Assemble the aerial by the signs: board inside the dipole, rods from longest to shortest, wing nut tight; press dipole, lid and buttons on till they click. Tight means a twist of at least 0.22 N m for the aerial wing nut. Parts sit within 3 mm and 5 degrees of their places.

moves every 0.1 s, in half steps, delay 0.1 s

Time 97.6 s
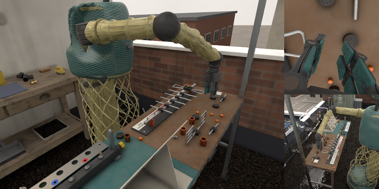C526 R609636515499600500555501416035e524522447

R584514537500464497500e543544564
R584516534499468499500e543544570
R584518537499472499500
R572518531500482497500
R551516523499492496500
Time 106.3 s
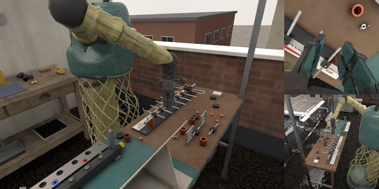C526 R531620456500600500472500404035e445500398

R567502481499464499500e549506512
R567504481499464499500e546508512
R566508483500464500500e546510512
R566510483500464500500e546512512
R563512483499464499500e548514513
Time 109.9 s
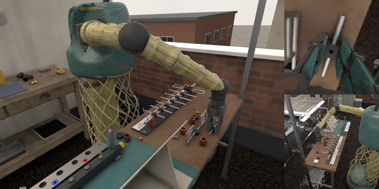C526 R589651441500600500575500433024e491528414

R501494501
R500474500
R496448501500504500500
R483430502500516500500e475454488
R472422505499526501500e462448483
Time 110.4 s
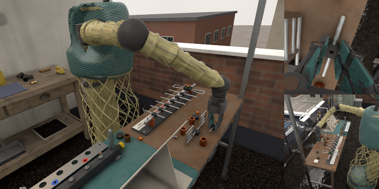C526 R588646441501600500574500432023e490523413

R457432504501532501500e457456480
R450446505501534501500
R442462505501536501500
R440468506501536501500
R436474508501536501500e450476481
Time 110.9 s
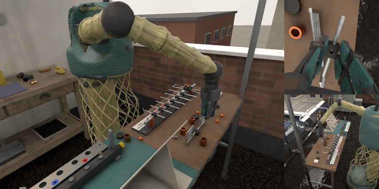C526 R577629442501600500551499414023e478510408

R432480506500536503500e446480480
R430486507501536501500e444482481
R432488506500536500500e447482484
R432492506500536503500e447486484
R432492506501536501500e445488485
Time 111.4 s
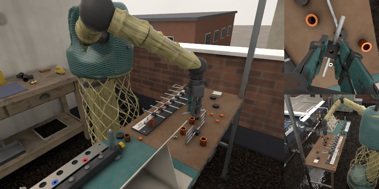C526 R558624443501600500518500402023e463504402

R430498507501534501500e447492487
R430498507500534500500e444494487
R430500507499536501500e444498487
R430502507501536501500
R430504507501536501500
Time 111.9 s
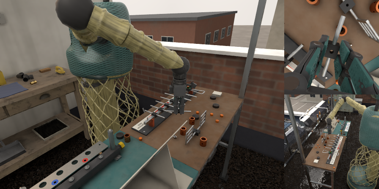C526 R539623444501600500484500401023e447502398

R432506506500536500500
R432508509499536501500e440512488
R432508509500534503500
R428510507501534501500
R426514506500532500500
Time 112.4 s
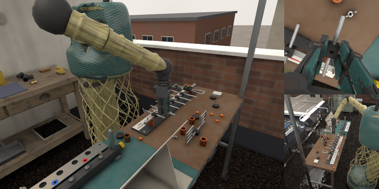C526 R520625446500600500452500412023e430504395

R433516507500522500500
R449514507501512501500e451524497
R472508505
hold
R501500501499500501500
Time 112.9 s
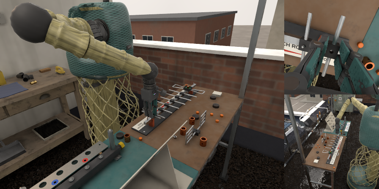C526 R504628447500600501437501422023e415509393

hold
hold
R483506508
R468510513500498500500
R476512509
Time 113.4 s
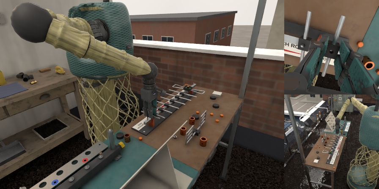C526 R503629447500600500437500423023e415509393

R493512504
R503512503
R504512502
R500514500
R497518500
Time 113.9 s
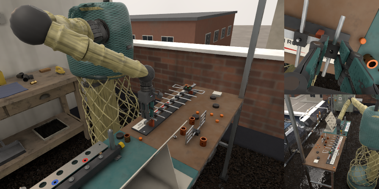C526 R500632448499600500438499422023e414511393

R500526500
R503520500
R501510501
hold
hold
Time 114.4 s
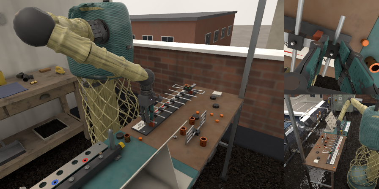C526 R500637448500600500437500422023e416512393

R501502501500500500510
R501502501500500500508
hold
hold
R500484500e486498499
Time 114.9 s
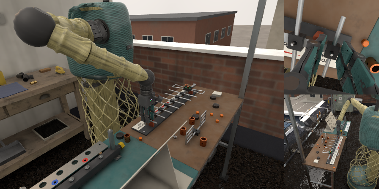C526 R500637448500600500437500422031e417512393

R503460500e477492502
R516448499500492500516e486482502
R538450494500480500500
R557464491501470501500
R558480489501464501500
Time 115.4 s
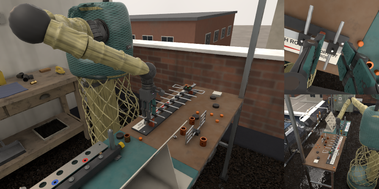C526 R504627447500600500443500418047e415509393

R554488491500464500500
R551492491499464499500
R550494492499464499500e545492505
R551498491500464500500e541496503
R551500491500464500500e546494506
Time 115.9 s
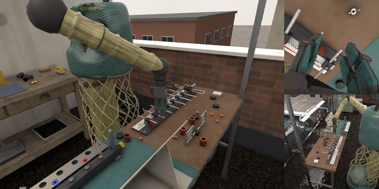C526 R519624445500600500475500403047e429503395

R553500492499464499500e548494507
R553502492499464499500e548498507
R551504491500464500500e545500507
R551506491500464500500e545504507
R551506491499464499500
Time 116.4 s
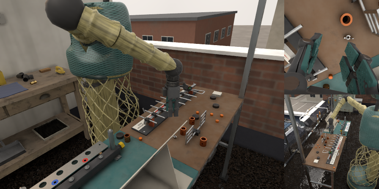C526 R533624442499600500509500400047e443502397

R551508491500464497500
R550510492501464499500
R550512492500464500500
R550514492499464499500e541516509
R548518490499464499500e537520507
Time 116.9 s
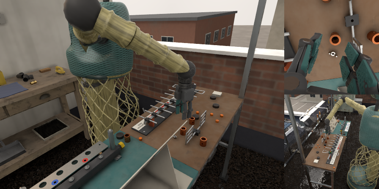C526 R548627440500600501543501410047e455503400

R546520490499464499500e542520510
R544526492499466499500e538520508
R546532493499464499500e538526508
R538540494500468500500
R526546495500478500500
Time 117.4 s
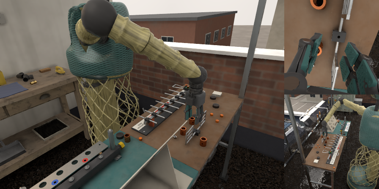C526 R560634438500600500571500430047e466510403

R513536496499490499500
R503518500499496499500
hold
hold
hold
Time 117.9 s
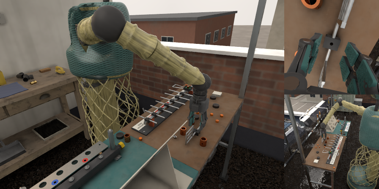C526 R564642437500600500578500438047e472514404

R501524501
R501546501e511532500
R501546501e513530502
R500532500e511516503
R499516501e503510500
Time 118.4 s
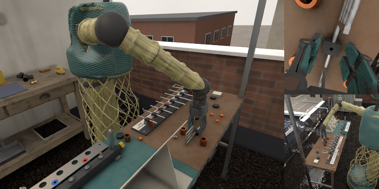C526 R564649437500600500578500438047e474518405

Re499506499
hold
hold
R500500500500500500478
hold
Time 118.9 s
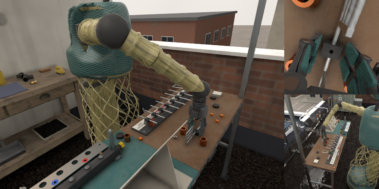C526 R564651437500600500578500438047e474520405

hold
hold
R500494503
R500472503
R501446504
